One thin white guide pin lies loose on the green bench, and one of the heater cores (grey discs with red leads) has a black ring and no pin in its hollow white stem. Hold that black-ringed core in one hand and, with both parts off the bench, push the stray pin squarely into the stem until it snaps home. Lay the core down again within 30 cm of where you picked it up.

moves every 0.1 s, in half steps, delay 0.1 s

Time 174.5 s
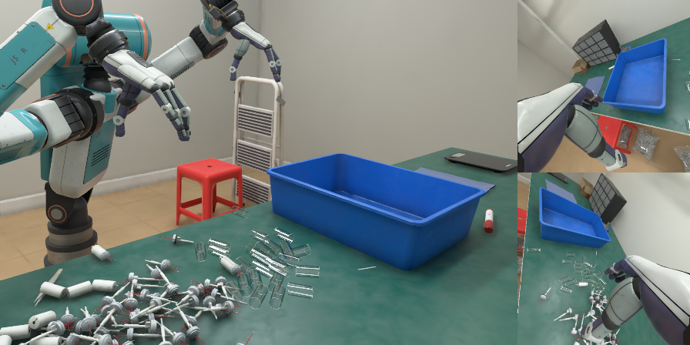C517 R455539435500600500600500495093t515490622i521603619m504605623r487605619l472601598e377547410 L498523538500600499400500505093t515510622i521397619m504395623r487394619l472398598e459502617

hold
Rm500499500
Ri498500500m500485501r500493502l500498501
Ri496500500m500461494r500464501l501481507
Ri495500500m501443477r501442485l504457503
Rm502450466r503440464l509440482
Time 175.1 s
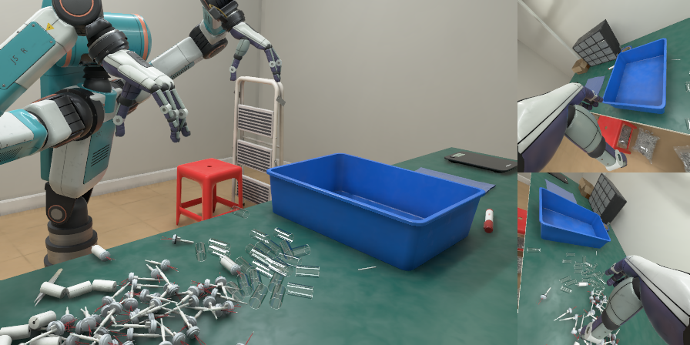C517 R455539435500600500600500495085t515490622i518603619m504576621r487582623l472589604e377547410 L498523538500600499400500505093t515510622i521397619m504395623r487394619l472398598e459502617

Rm502472471r504463462l509453467
Rr503485473
Rm501497494l502495488
Rm500499498r500499495l502499498
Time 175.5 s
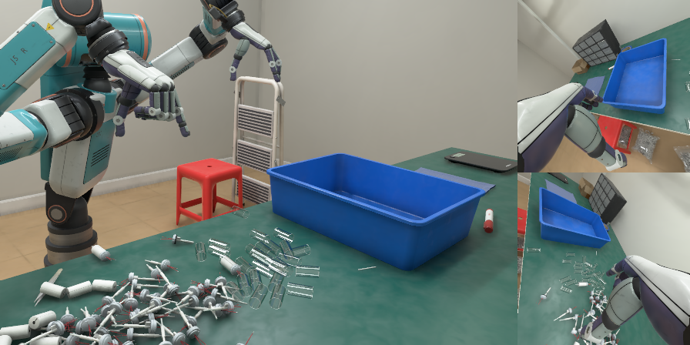C517 R455539435500600500600500495065t515490622i516603619m506537588r491532582l481534575e377547410 L498523538500600499400500505093t515510622i521397619m504395623r487394619l472398598e459502617

Rl501499498
hold
R500502500501498502500r500500498
R500506500499496503500l501500498
R498508501499494503500
R497508499499492503500 L498498501
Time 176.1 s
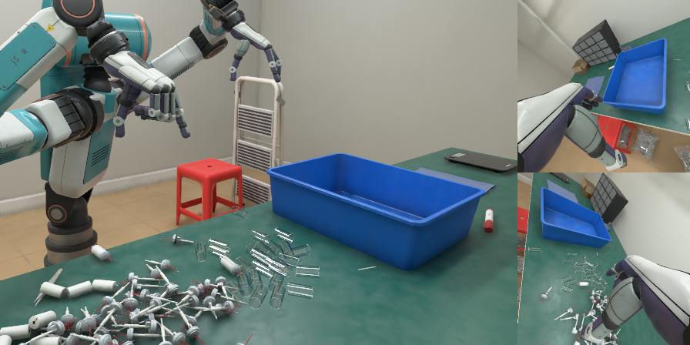C517 R456540435499600500600501496065t515490622i516603619m506537587r491532579l481532572e377547410 L498524538500600499400500505093t515510622i521397619m504395623r487394619l472398598e459502617

R499510498502490504500e504508498
R500514500502490504500e505510497
R500516500500488504500e504510500 Le500498500
R498516501501486506500e503506501
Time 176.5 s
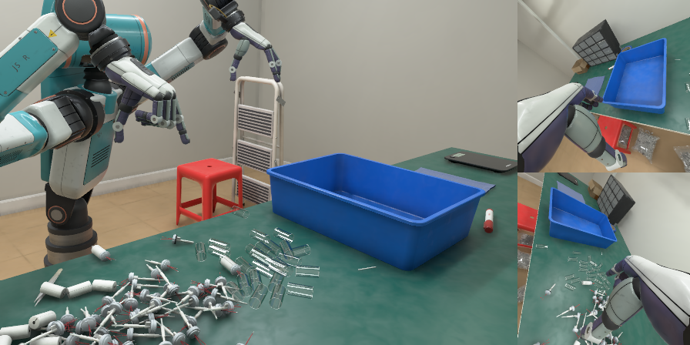C517 R455543435496600500600504503065t515490622i516603619m506537587r491532578l481532571e377549410 L498524538500600499400500505093t515510622i521397619m504395623r487394619l472398598e459502617

R498518501501484506500e504510500 Le500498500
R501522502501482506500e503514501
R502520504503482505500e504512503
R500524504503480505500e506514504
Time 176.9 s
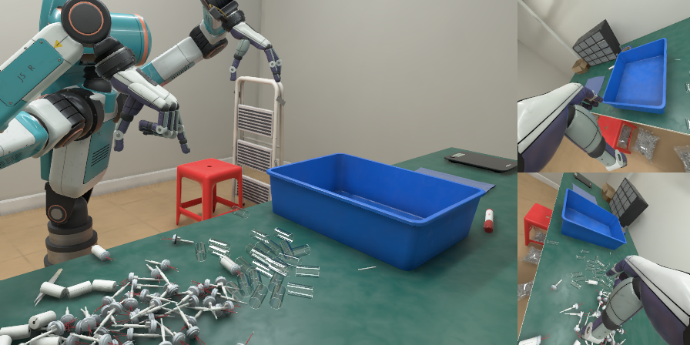C517 R455547435492600500599508515065t515490622i516603619m506537587r491532578l481532571e378551410 L498523538500600499400500505093t515510622i521397619m504395623r487394619l472398598e459502617

R503524505501478506500e507514501
R504524507503476505500e512514501
R504526509503474505500e512516501
R504526509504474504500e512516501
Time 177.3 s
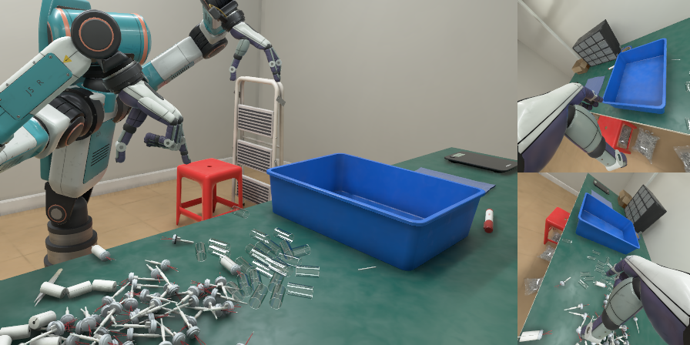C517 R456552436487599500594512531065t515490622i516603619m506537587r491532578l481532571e380554410 L498523538500600499400500505093t515510622i521397619m504395623r487394619l472398598e459502617

R505524511504472503500e512512501
R506526513504470503500e516514501
R508526516504470503500e516514501
R508524516505470502500e516514501
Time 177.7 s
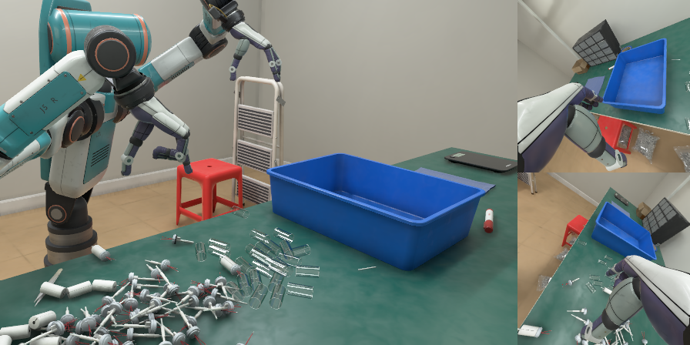C517 R457558439484599499585514551065t515490622i516603619m506537587r491532578l481532571e383557410 L498523538500600499400500505093t515510622i521397619m504395623r487394619l472398598e459502617

R509522518505468502500e521512501
R510522520505468502500e523512502
R510520520504468500500e523508502
R509520522505468497500e521508503
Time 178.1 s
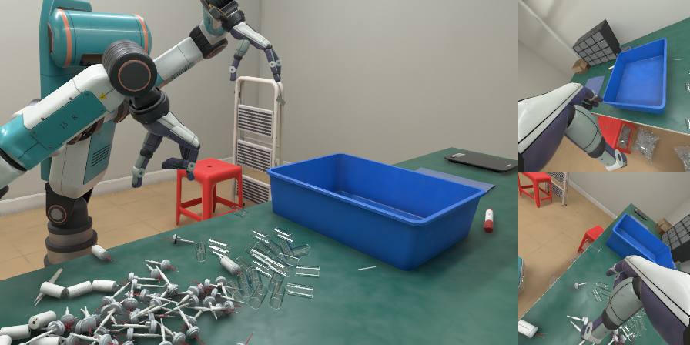C517 R459563442483599499572513568065t515490622i516603619m506537587r491532578l481532571e387559410 L498523538500600499400500505093t515510622i521397619m504395623r487394619l472398598e459502617

R511520521505470497500e521508503
R511516521504470498500e526504503
R511516521504470498500e526502503
R511514521505470497500e526498503
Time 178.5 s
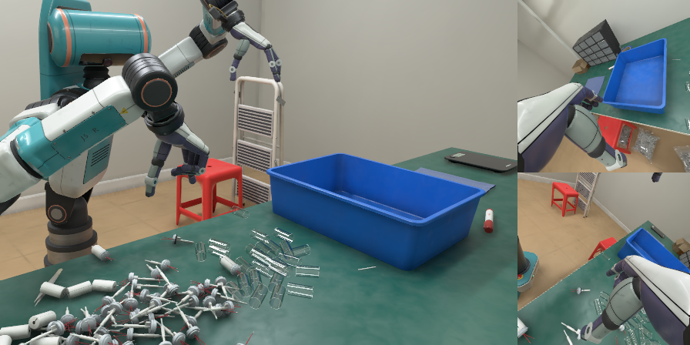C517 R462568447484599498551509585065t515490622i516603619m506537587r491532578l481532571e392560410 L498523538500600499400500505093t515510622i521397619m504395623r487394619l472398598e459502617

R510512520505470497500e523498502
R510510520505472497500e521498503
R509508518504474498500e521492503
R506508517504476498500e519488502
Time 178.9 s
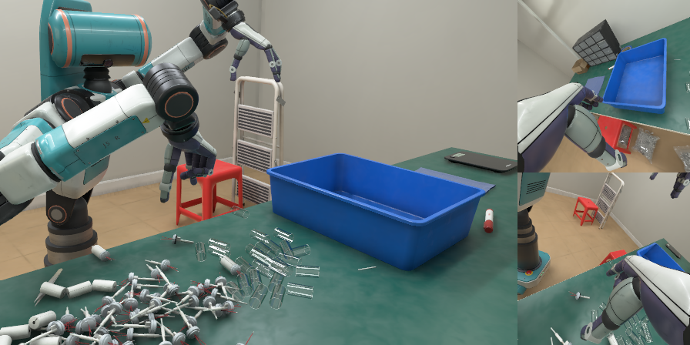C517 R464571452486599499531505595065t515490622i516603619m506537587r491532578l481532571e398560411 L498523538500600499400500505093t515510622i521397619m504395623r487394619l472398598e459502617

R508508516504478498500e514494502
R507506514503480496500e514492502
R506504513503480496500e514490502
R505504511504482498500e514492502
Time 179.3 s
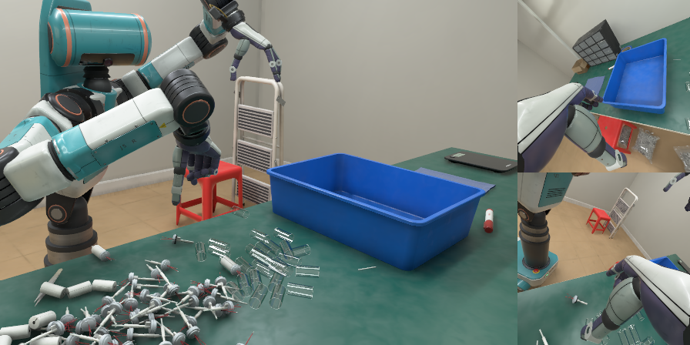C517 R466572455488599499514503599065t515490622i516603619m506537587r491532578l481532571e402558411 L498523538500600499400500505093t515510622i521397619m504395623r487394619l472398598e459502617

R504504509504484498500e510494502
R502504508501486497500e507492501
R502502508501488497500e507490501
R503500505502490499500e507492501
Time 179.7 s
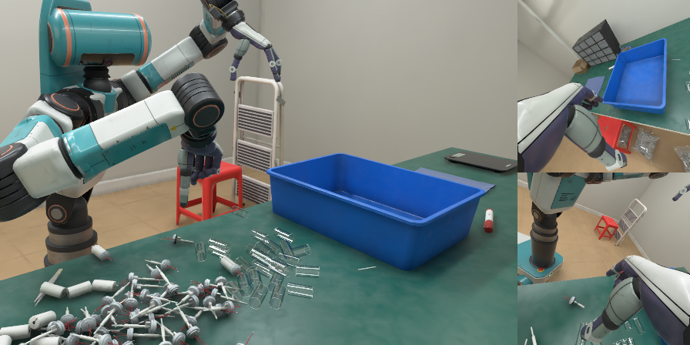C517 R467574457490599499501501600065t515490622i516603619m506537587r491532578l481532571e404556412 L498523538500600499400500505093t515510622i521397619m504395623r487394619l472398598e459502617

R502500504502492499500
R502500504501492497500e504494500
hold
R501500502500496500500
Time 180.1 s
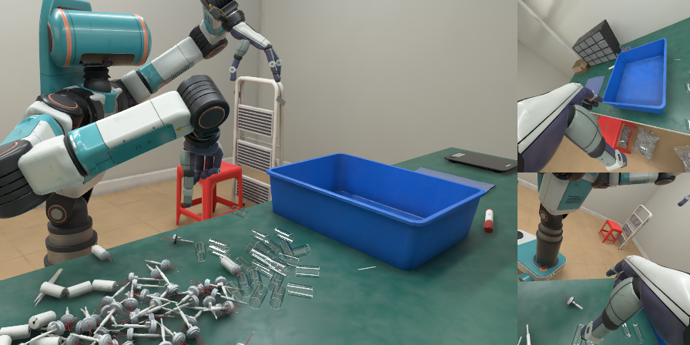C517 R468574458491600499494500600065t515490622i516603619m506537587r491532578l481532571e406555412 L498523538500600499400500505093t515510622i521397619m504395623r487394619l472398598e459502617

hold
hold
hold
hold
R498502501t500501500
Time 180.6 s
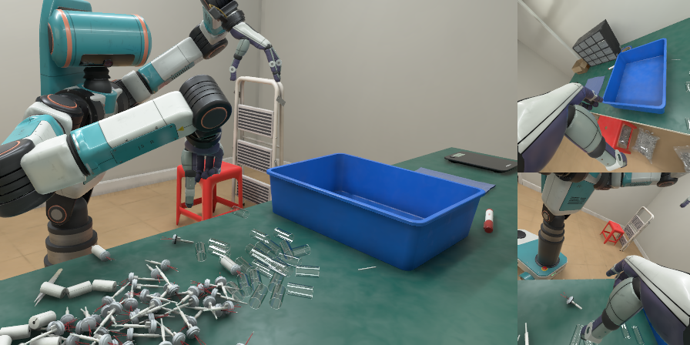C517 R468574459491600499492500600065t515490622i516603619m506537587r491532578l481532571e406555412 L498523538500600499400500505093t515510622i521397619m504395623r487394619l472398598e459502617

R496504500t500504500i499496501
R496510500t500508500i499493502
R496514500t500510500i500491502
R494516501t500511500i500492502
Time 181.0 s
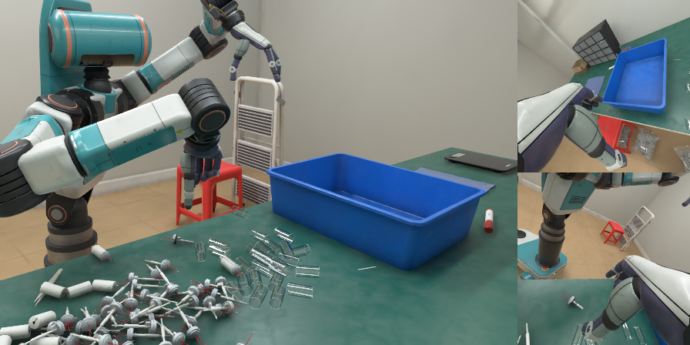C517 R467576458491600499493500600056t515496622i515598620m506537587r491532578l481532571e405555412 L498523538500600499400500505093t515510622i521397619m504395623r487394619l472398598e459502617

R494514501t500511500i500493502
R494516501t500511500i500495501
R494518501t500509500i500493501
R493516499t500507500i500492501
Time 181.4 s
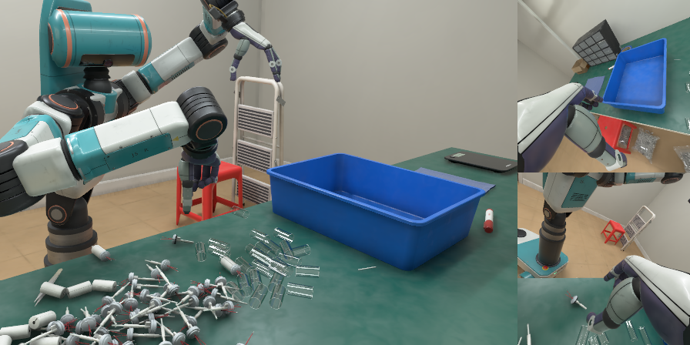C517 R466579459491600499492500600040t515508622i515590622m506537587r491532578l481532571e403555411 L498523538500600499400500505093t515510622i521397619m504395623r487394619l472398598e459502617

R493516499t500505500i500490501
R496516500t500504500i500489500
R496516500t500504500i500489500
R494516501t500505500i500492500
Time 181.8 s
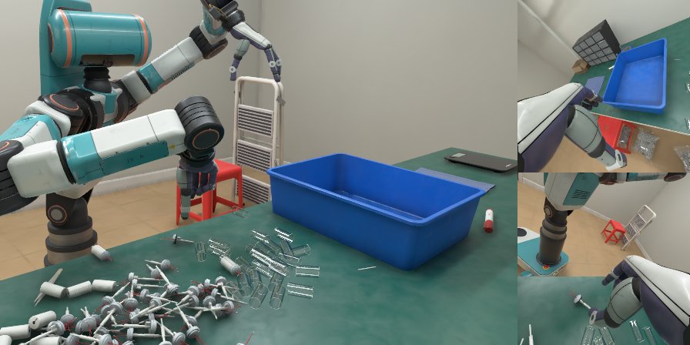C517 R465583459491600499492500600025t515516622i515577623m506537587r491532578l481532571e401555411 L498523538500600499400500505093t515510622i521397619m504395623r487394619l472398598e459502617

R494516501t500506500i500497500
R496514500t500499500i500499500
R496512500t501504498i501489498m500499498r500499498l501500499
R496510500t500500499i500499500m500500499r500499500l501500500
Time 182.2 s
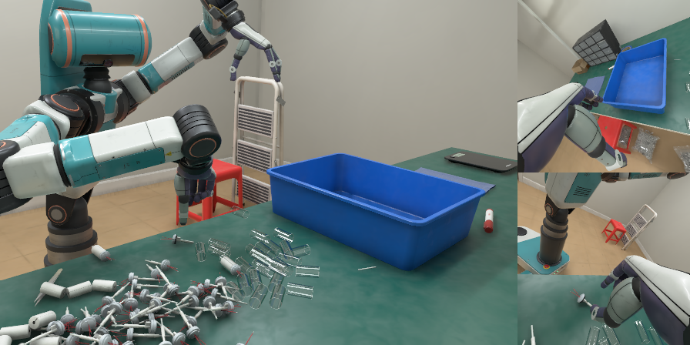C517 R464587459491600499493500600019t515520622i516571623m506537587r491532578l481532571e399554411 L498523538500600499400500505093t515510622i521397619m504395623r487394619l472398598e459502617

R497506499t500504500i499502500
Rt500506499i500497499m500500499r500500499l501500500
Rt501516496i502485497m500498496r500499496l501499496
Rt500500501i500503501m500500501r500501500l500500501
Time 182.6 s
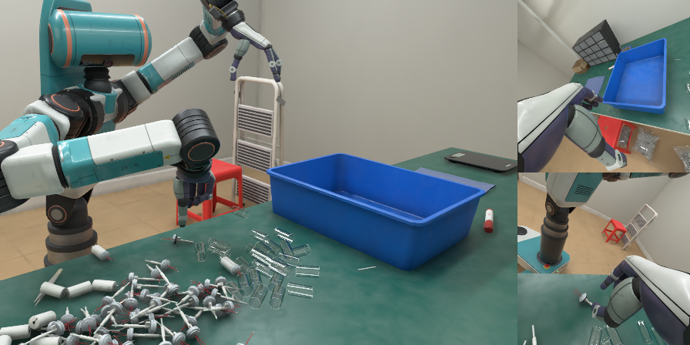C517 R464588458491600499492500600013t515524621i515568623m506536586r491531578l482532570e398554411 L498523538500600499400500505093t515510622i521397619m504395623r487394619l472398598e459502617

Rt500501501i500503501m500500501r500500501l500500501
Rt499493502i498510501m500501503r500501502l500501502
Rl501501501
R496502502i499504500
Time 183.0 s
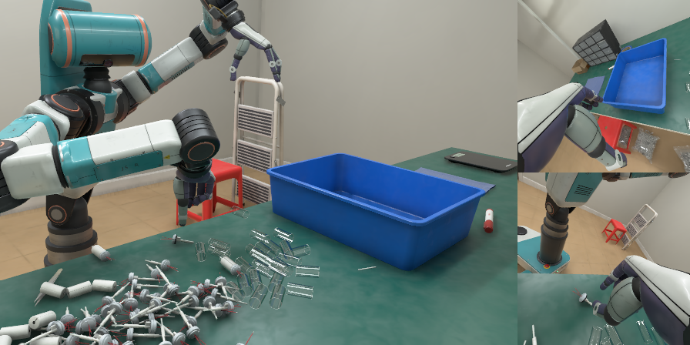C517 R464588458491600499493500600010t515527621i515568623m506536586r491531578l481532570e398554411 L498523538500600499400500505093t515510622i521397619m504395623r487394619l472398598e459502617

R494508501
R488514499
R484520499
R479526499
